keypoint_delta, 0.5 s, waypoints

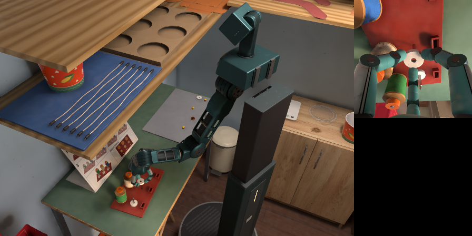R -170 1265 967, 0 100 0, 51 0 -86, 30, tips 0 -22 153, 21 12 152, -21 12 152. Base. Camera 2223, 1 66 75, 100 -1 0

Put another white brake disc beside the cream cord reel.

R500512500508501487493501513t500508497i491494496m509495496 B500500500
